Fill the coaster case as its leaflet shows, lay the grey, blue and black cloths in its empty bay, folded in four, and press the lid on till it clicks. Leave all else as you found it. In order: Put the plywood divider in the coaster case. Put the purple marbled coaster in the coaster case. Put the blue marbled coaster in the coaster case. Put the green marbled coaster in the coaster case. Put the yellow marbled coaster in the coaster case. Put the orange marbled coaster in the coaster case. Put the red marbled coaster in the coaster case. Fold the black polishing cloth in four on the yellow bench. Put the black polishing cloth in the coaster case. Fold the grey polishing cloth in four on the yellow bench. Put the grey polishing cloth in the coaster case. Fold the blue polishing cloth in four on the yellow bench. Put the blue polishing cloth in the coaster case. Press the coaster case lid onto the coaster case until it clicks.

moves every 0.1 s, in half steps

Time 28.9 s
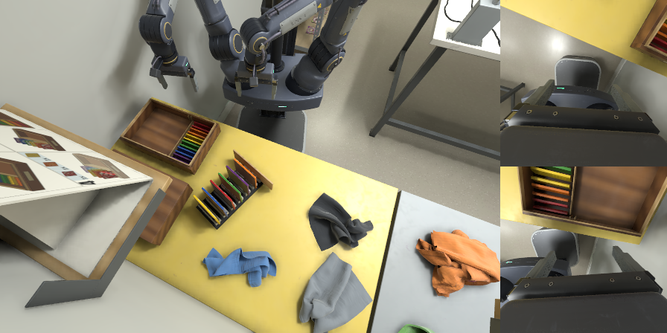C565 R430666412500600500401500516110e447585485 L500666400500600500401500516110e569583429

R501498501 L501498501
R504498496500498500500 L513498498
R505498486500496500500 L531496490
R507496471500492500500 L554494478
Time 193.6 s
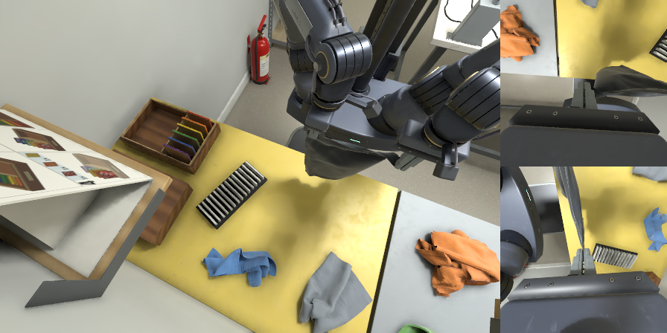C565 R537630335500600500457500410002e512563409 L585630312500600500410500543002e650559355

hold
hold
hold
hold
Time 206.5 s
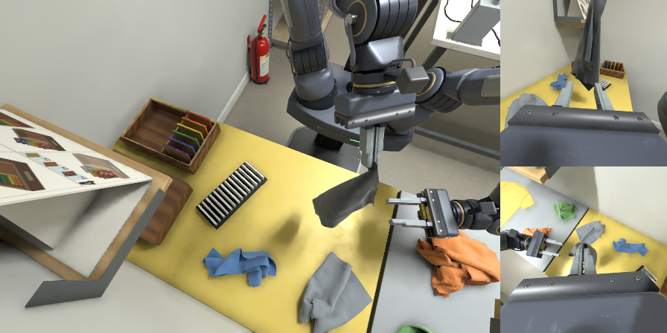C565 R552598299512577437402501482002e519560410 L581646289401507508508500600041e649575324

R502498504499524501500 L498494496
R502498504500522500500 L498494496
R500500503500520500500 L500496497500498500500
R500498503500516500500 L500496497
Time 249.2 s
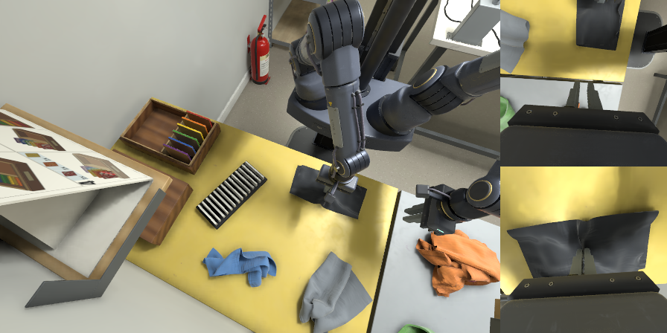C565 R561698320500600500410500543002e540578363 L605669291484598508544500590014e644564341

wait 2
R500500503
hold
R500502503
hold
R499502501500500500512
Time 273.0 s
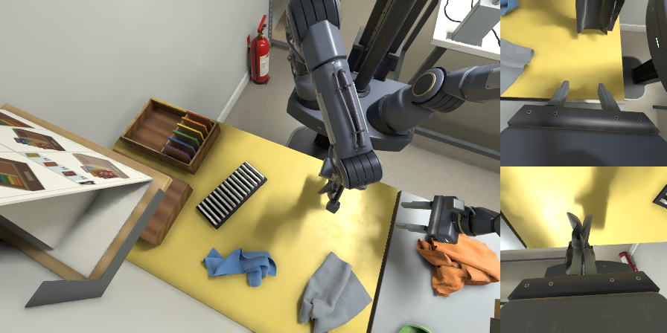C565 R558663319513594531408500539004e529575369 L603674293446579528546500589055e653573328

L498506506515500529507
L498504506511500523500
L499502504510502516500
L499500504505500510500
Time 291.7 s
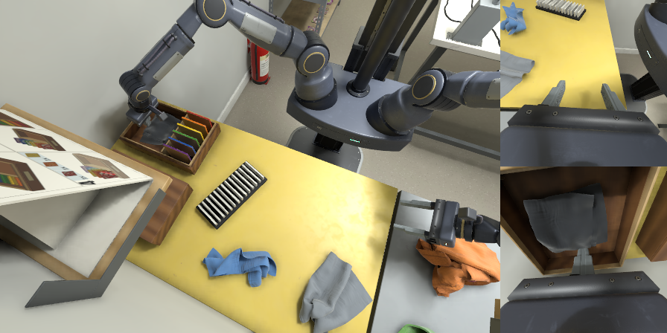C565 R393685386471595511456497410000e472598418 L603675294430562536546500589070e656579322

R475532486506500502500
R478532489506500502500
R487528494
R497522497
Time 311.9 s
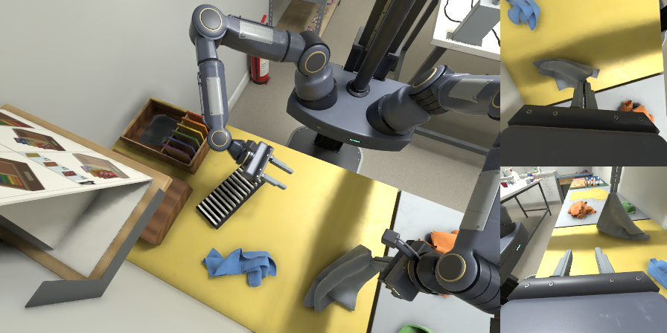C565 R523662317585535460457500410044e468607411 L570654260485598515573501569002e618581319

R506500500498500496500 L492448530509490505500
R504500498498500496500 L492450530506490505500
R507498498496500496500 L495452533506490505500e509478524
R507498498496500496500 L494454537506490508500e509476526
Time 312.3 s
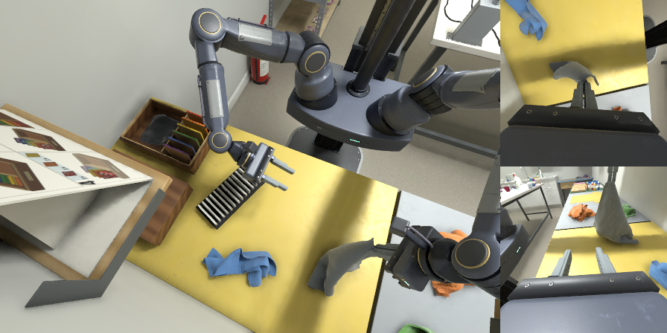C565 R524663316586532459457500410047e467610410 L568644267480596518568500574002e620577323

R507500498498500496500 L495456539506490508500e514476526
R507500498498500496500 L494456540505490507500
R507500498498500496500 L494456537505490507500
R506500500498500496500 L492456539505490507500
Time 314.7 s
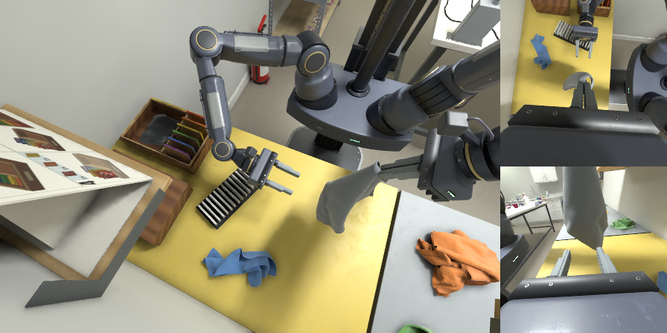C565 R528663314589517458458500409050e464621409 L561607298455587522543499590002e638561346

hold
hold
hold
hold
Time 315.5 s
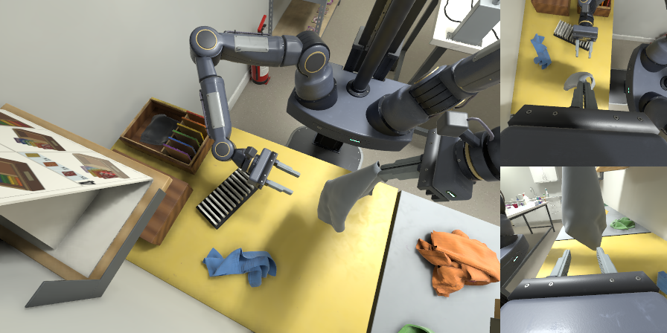C565 R528663314589517458458500409050e464621409 L561607298455587522543499590002e638561346

hold
hold
hold
hold
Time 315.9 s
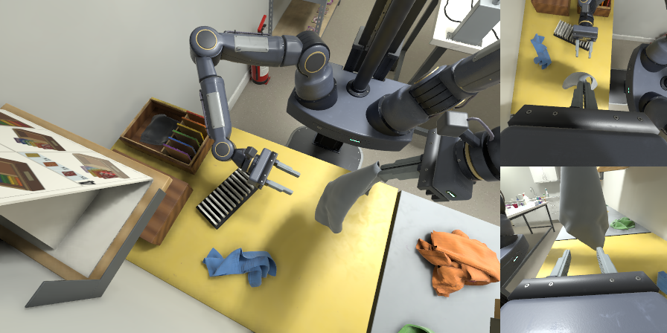C565 R528663314589517458458500409050e464621409 L561607298455587522543499590002e638561346

hold
hold
hold
hold
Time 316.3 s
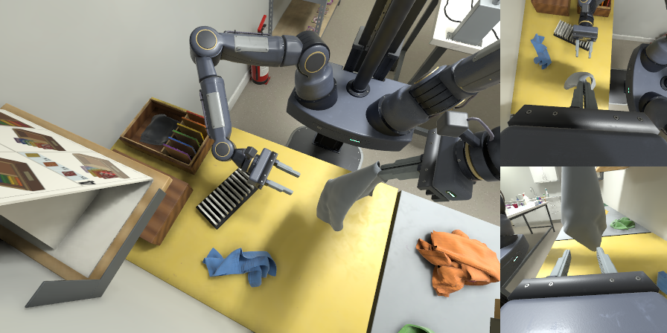C565 R528663314589517458458500409050e464621409 L561607298455587522543499590002e638561346

hold
hold
hold
hold
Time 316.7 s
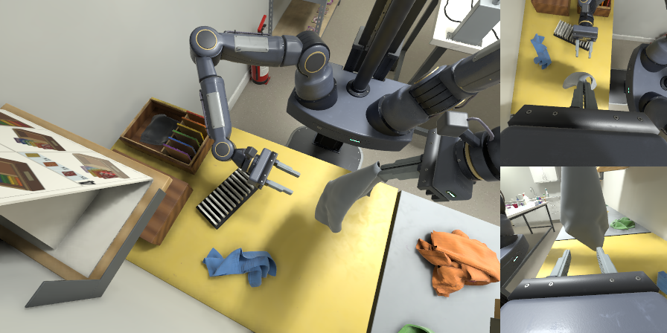C565 R528663314589517458458500409050e464621409 L561607298455587522543499590002e638561346

hold
hold
hold
hold
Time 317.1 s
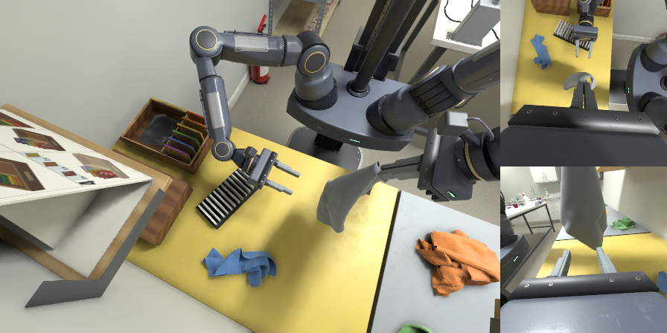C565 R528663314589517458458500409050e464621409 L561607298455587522543499590002e638561346

hold
hold
hold
hold
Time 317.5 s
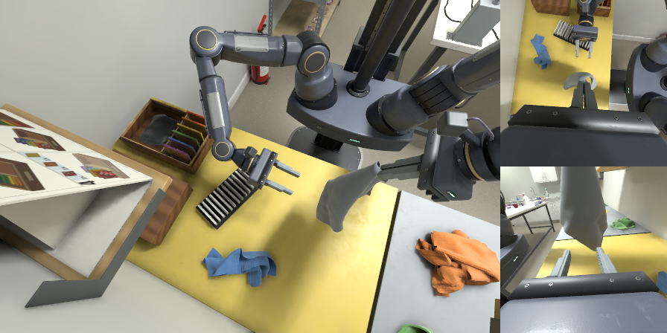C565 R528663314589517458458500409050e464621409 L561607298455587522543499590002e638561346

hold
hold
hold
hold
L501498501499494499500
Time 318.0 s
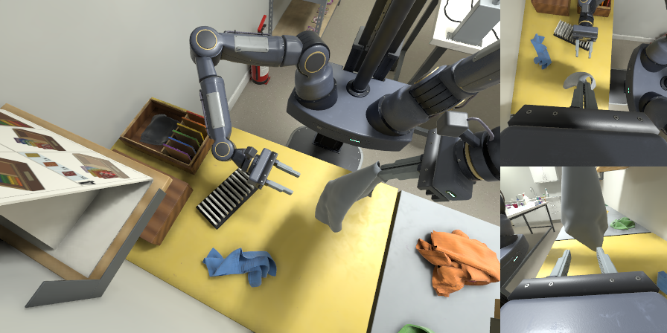C565 R528663314589517458458500409050e464621409 L561607298455587522543499590002e638561346

R503496503 L502498504499486499500
L502498504500480497500
R504494501 L503498503500476497500
R504494501 L503498503500472494500
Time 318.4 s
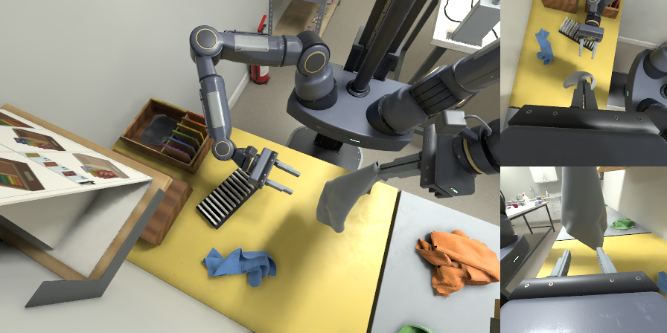C565 R528663314589517458458500409050e464620409 L561607299455587517533499594002e640560348

R504494501499500499500 L504498504500472494500
R504494501 L503498505500472494500
L503498505500472494500
R504494501 L503498503500472494500
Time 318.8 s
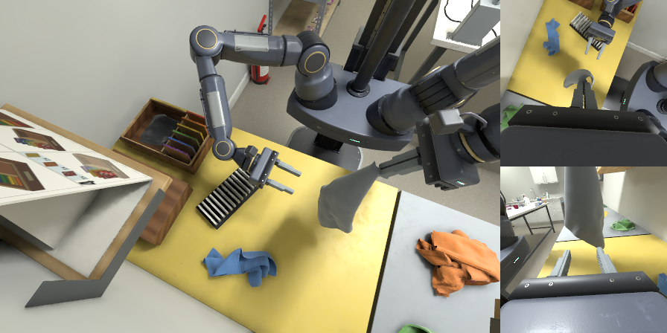C565 R529662314589516458457500409050e464620409 L561607299456589507511498599002e642559352

R504494501499498499500 L504498504501470496500
R504494501 L504498504500470497500
R504494501501500499497 L504498504498472496500
R504494501500500500497 L504498504500472494500
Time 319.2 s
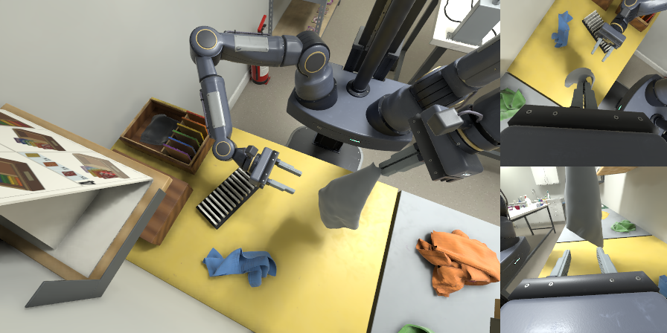C565 R529661314590515459458500409050e464620409 L562606300458591499493498600002e644558355

R504494501 L504498504500472494500
R504494501499500499500 L504500504500472494500
R504494501 L504498504500472494500
R504496501 L504498504501472496500
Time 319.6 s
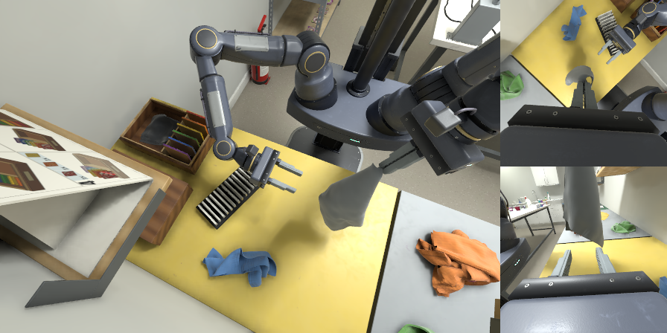C565 R530660314590515459458500409047e464620409 L562606300463592491473499596002e644558357

R504496501 L503498505501472496500
R506494502 L504498504500472494500
R506494502499498499500 L506498505500474494500
R504494501 L504498504501472496500
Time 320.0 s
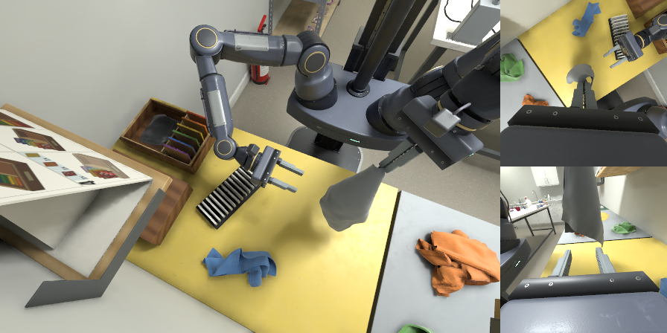C565 R531660314590515459458500409047e464620409 L563606301469594484454500589002e643557358

R503494500 L503500503503472497500
R504494501501500499500 L503500503504472498500
R504494501 L506498502505472497500
R506494502 L506496502505472497500
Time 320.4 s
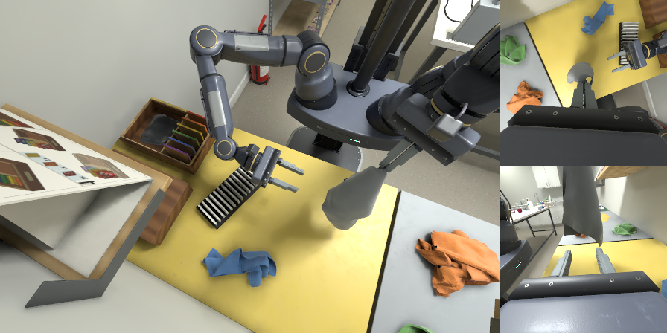C565 R531659314590513459459501409047e464620408 L563606301475595480435499576002e641557358

R504494501499500499500 L503498503504472498500
R504496501 L503500503504472498500
R504496501 L504500501503472497500e479498506
R504494501 L503498503504472496500
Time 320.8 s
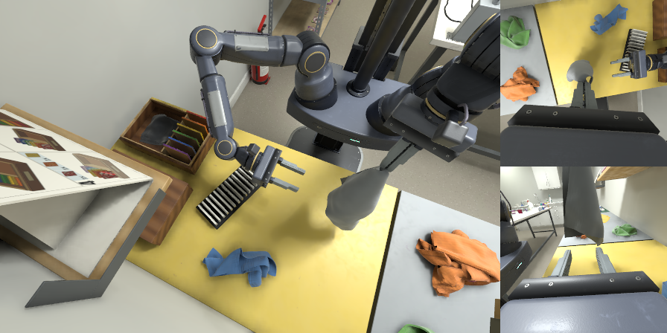C565 R532658314590512459459500409047e464620409 L563606301481596479422498562002e639557359

R504494501 L504496504505472497500
R504494501499500499500 L503498503504472498500
R504494501499498499497 L506498502504472498500
R504494501 L504498504504472498500
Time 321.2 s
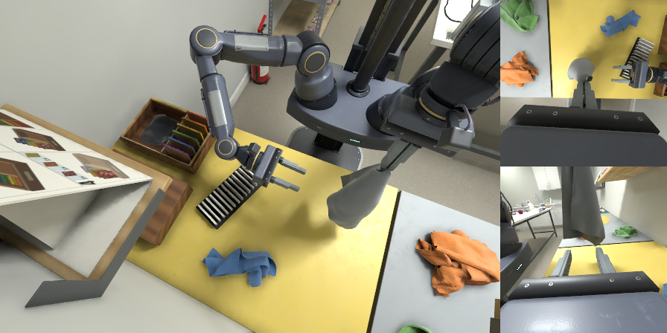C565 R532657314591512459459500409047e464620409 L564606302486597479412498547002e635557359

R504494501 L506498502505472497500
R504494501 L503500503505472497500
R504494501499500499500 L503498503504472498500
R504494501 L504498504504472498500
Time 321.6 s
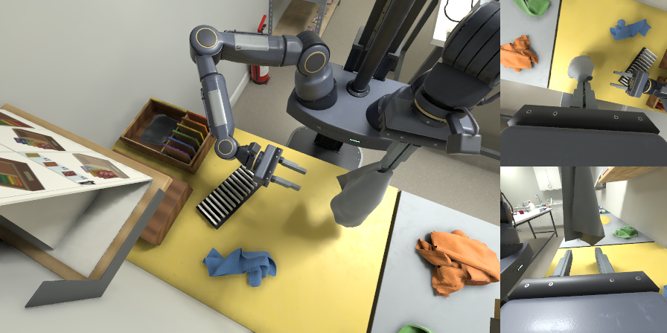C565 R532656314591512460460500409044e464620408 L564606302493598480404498528002e631557359

R504496501 L504498504504472498500
R504496501 L504498504504472498500
R504494501 L504498504504474498500
R506494502500500497500 L504498504506472500500
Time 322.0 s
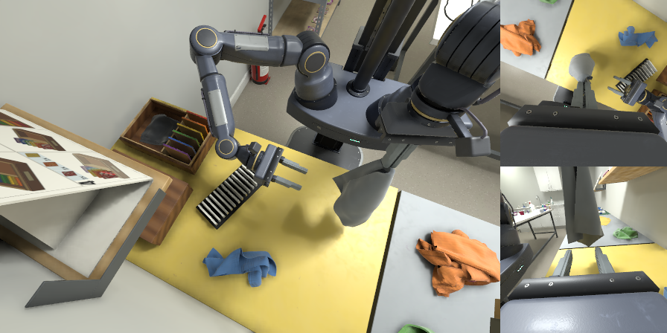C565 R533655314591511460460500408044e464620409 L564606303498598482400499509002e628557359

R506494502 L506498502506472502500
R504494501 L504500501506472502500
R506494500 L504500501504472501500
R506494500 L503498503504472501500
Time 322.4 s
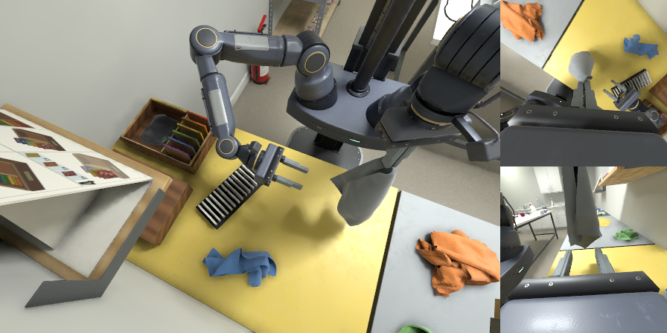C565 R533654314591510460460500409044e464620409 L565606303500599486401499486002e626558359

R504494501 L504498504504472504500
R504494501499498499500 L506498502506472502500
R506494502499498499497 L506498502506472502500
L504498501506472502500
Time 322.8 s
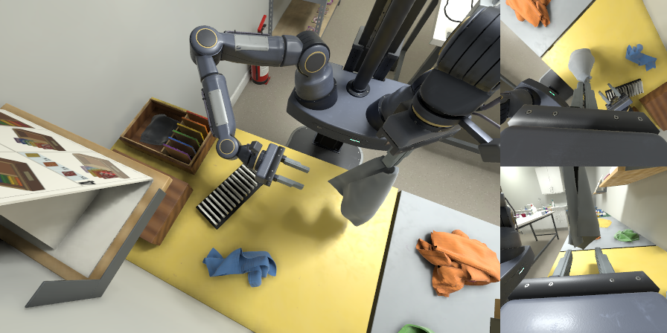C565 R534653314592509461460500408044e464620408 L565606303501600490406498466002e624558359

R504494501 L504498504506474502500
R504494501 L504498504506472502500
R506494500499500499500 L503498503504472501500
R504494501 L504498501503472503500
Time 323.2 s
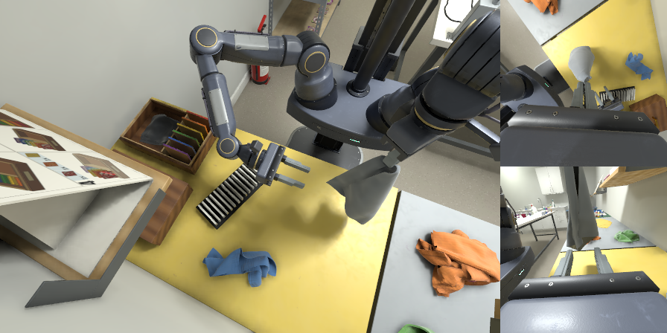C565 R534653314591509461460500408041e464620408 L565605303501600494413498450002e623558358

R504494501 L503498503504472504500
R506494502 L504498504506472502500
L504498504506472502500
R504496501 L503500503504478501500
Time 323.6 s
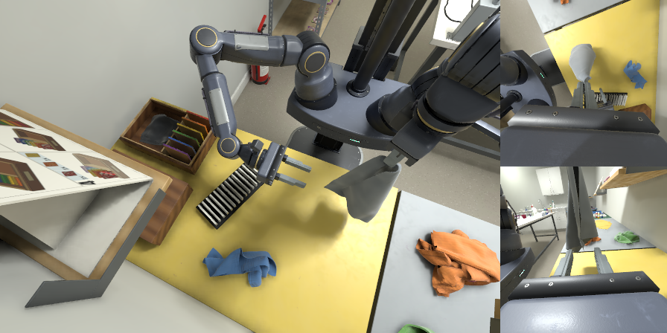C565 R535652314592508461460500408041e464620409 L566605304500600498427499432002e622558358

L504498501501484501500
R504496501 L503498500501492501500
L503498503
hold
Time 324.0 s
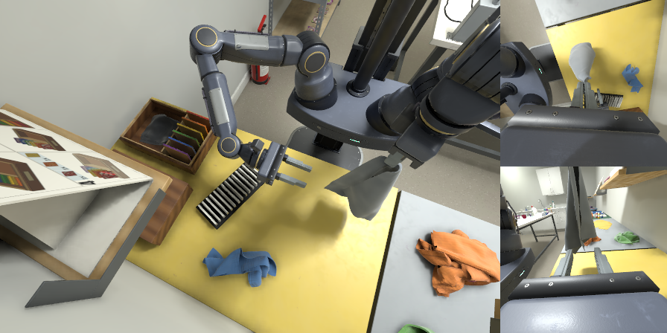C565 R535651314592508461460500408041e464620409 L566605304500600500432499427002e622558358

hold
hold
hold
hold
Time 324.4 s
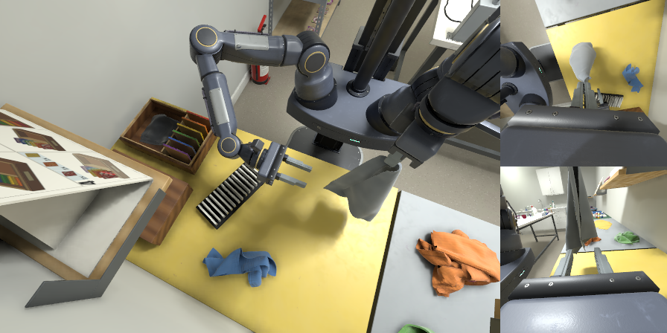C565 R535651314592508461460500408041e464620409 L566605304500600500432499427002e622558358

R503500500
hold
hold
R501500501
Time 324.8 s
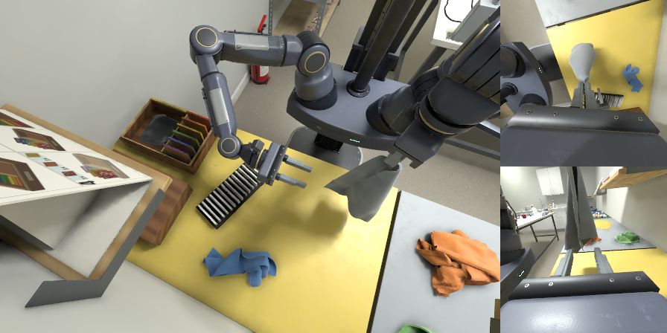C565 R535652314592508461460500408041e464620408 L566605304500600500432499427002e622558358

hold
hold
hold
hold
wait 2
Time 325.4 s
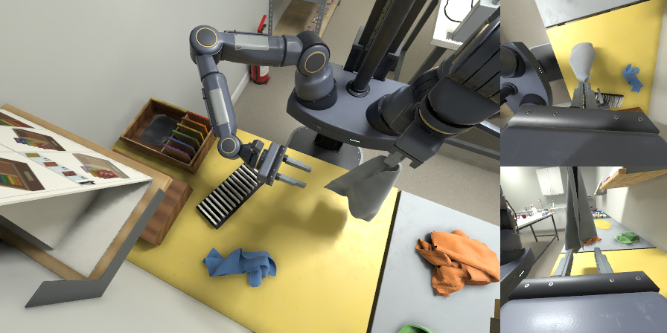C565 R535652314592508461460500408041e464620408 L566605304500600500432499427002e622558358

hold
hold
hold
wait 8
R510500498500496497496
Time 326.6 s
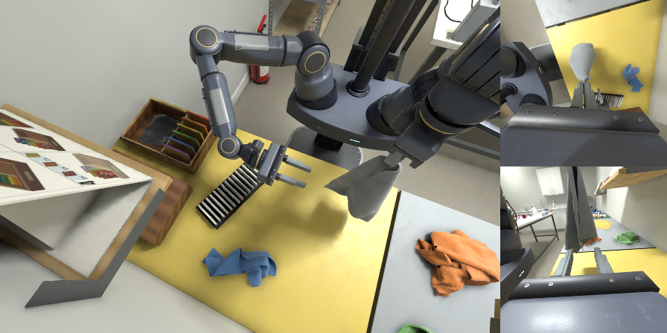C565 R535652314592508461460500408041e464620408 L566605304500600500432499427002e622558358

R518504495500492497490
R529510491498488496500
R535512488498486496484
R539514486498486496500
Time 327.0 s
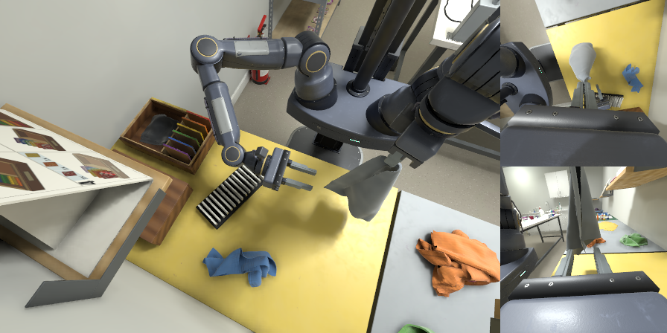C565 R539653312594505466466500406038e464624402 L566605304500600499432499427002e622558358

R539512486500486497492
R540510488
R539504489499496499500
R534502492
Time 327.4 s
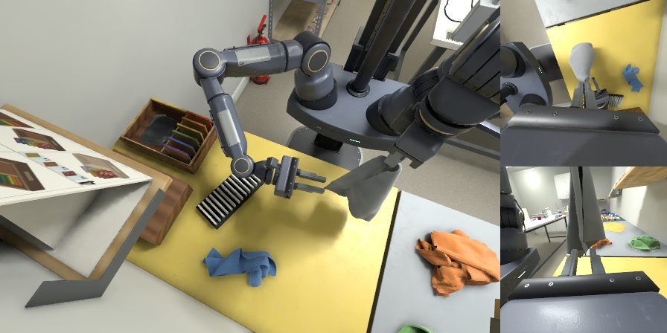C565 R547656309596503474474501403023e466628394 L566605304500600499432499427002e622558358

R527502494
R515500498
hold
R501498501
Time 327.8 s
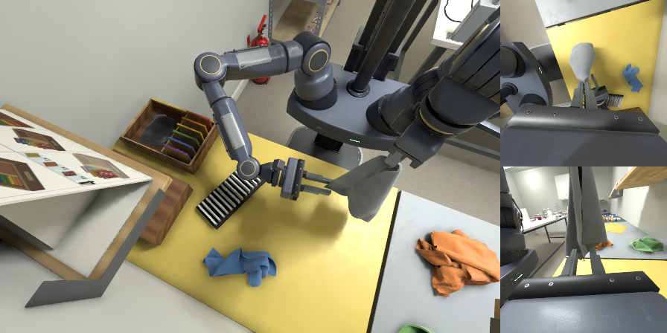C565 R551656308597502474474500403023e466629392 L566605304500600500432499427002e622558358

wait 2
R501498501501500501477
hold
R501498501500500500500
hold
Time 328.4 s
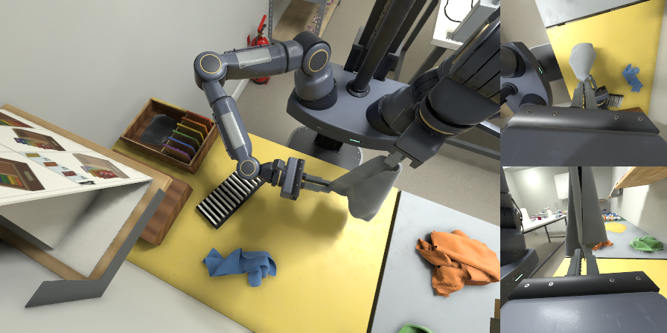C565 R551656308597503474474500403002e467629392 L566605304500600500432499427002e622558358

hold
hold
hold
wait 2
R499496504502502507500 L506502500501498501500
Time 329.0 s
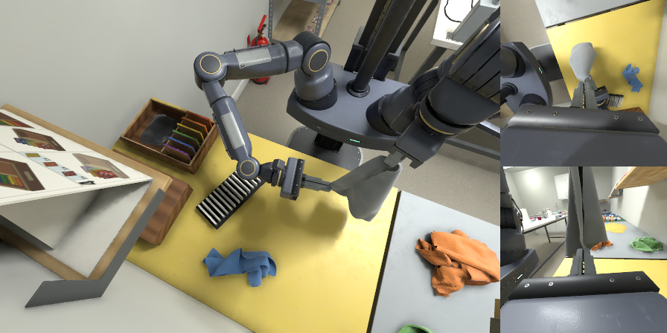C565 R551656308597503474474500403002e466629392 L566605304500600500432499427002e622558358

R495492506504502514500 L508504497503496503500
R489488509506502524500 L515504495505496507500
R486484509507502528500 L518506492506496508500
R484482512509502532500 L521506492506494508500
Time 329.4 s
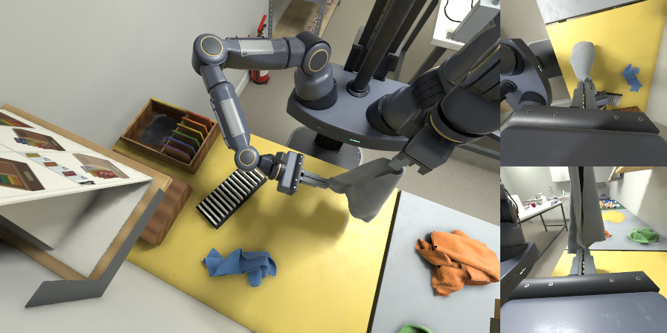C565 R549654310595517473473500404002e468617395 L568606303496600503433499425002e624558357

R482482511509502532500 L519508493507494507500
R481480513509504532500 L519508493507494507500
R481482513509504532500 L518508492506494508500
R481482513509504532500 L518508492506494508500
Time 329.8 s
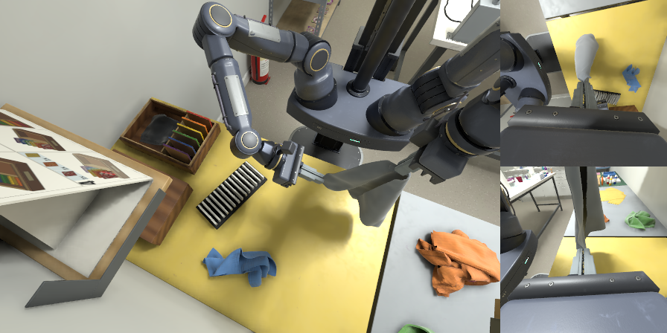C565 R544650312586543473470500405002e474599399 L572608301490599508437499422002e627558356

R482480511509502532500 L519508493506496508500
R485478511512502532500 L517510493506496508500
R486476509512502532500 L514512496506494508500
R488476508512502532500 L511514496506494508500
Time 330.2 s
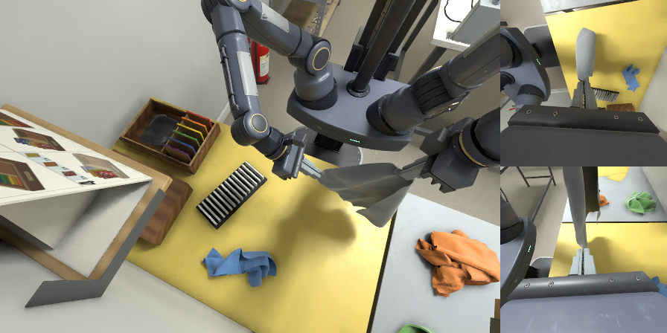C565 R541646314576561475468500405002e484585401 L574611299485598511439500420002e631558355

R486474509511502533500 L512514495506494508500
R488474511510504531500 L512514495506494508500
R488474511510504531500 L512514495506494508500
R486474509510504531500 L513514498506496508500
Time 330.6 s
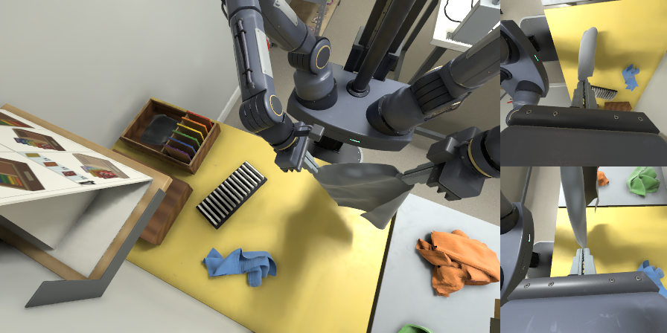C565 R538641316560577479466500406002e493576403 L576614298478596515443500418002e633558354

R486472509512502532500 L511514496506496511500
R491472508512502532500 L508514497505494510500
R492472506512504532500 L507516498506494508500
R495472503512504532500 L504518501506494508500
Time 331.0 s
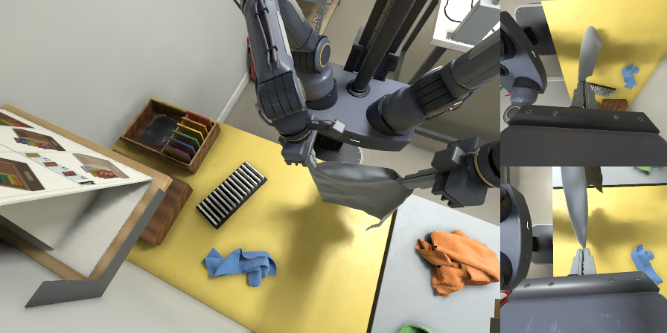C565 R535636317540590485464500407002e500570402 L578617297472594518446500416002e635558353

R496472504512504532500 L504518501505494510500
R496472504513502530500 L503518500505494510500
R495470506513502530500 L503518500505496510500
R495472506513504530500 L503518500505496510500
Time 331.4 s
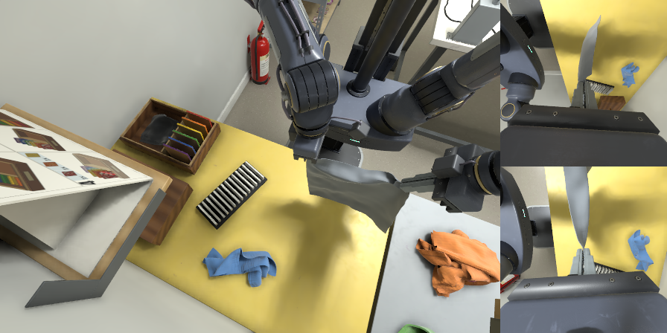C565 R534629317516598494462500407002e506568398 L579622297464591521449500414002e637559353

R495470506510504531500 L503516500505494510500
R498474506509502526500 L503512500505496507500
R499480504508502518500 L501510501502496504500
R499490504505502510500 L500506503501498501500
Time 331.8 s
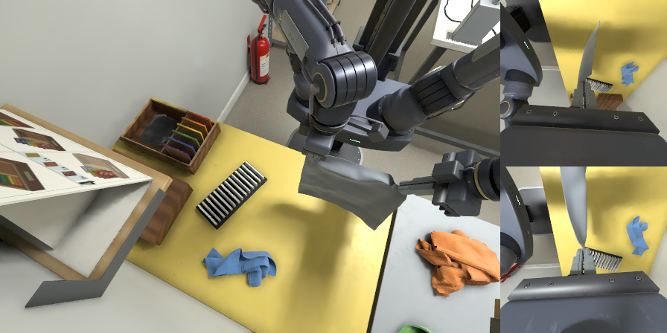C565 R533625318501600499461500408002e510567394 L579624296459589522451500413002e638559352

hold
hold
hold
hold
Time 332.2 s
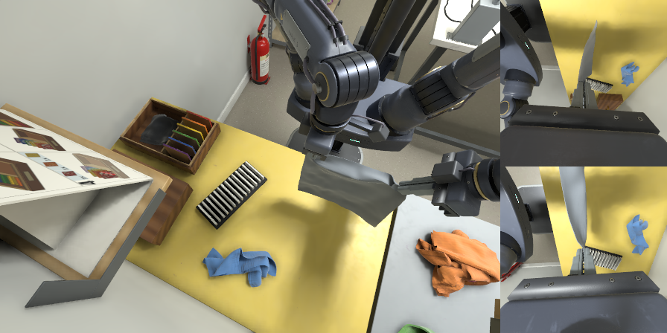C565 R533625318500600500460500408002e511567393 L579625296459588523452500412002e638559352

hold
hold
R499500501
hold
hold
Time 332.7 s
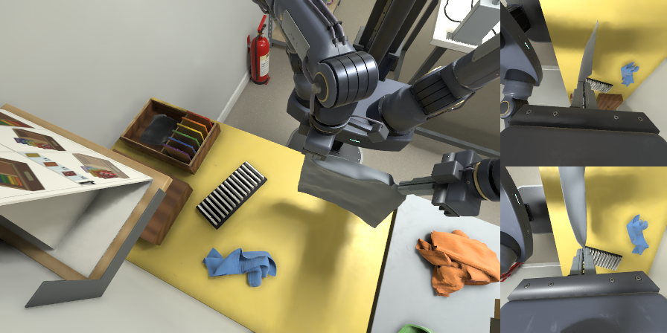C565 R533625318500600500460500408002e511567393 L579625296459589523452500412002e638559352

hold
hold
hold
hold
R504500517 L507498514
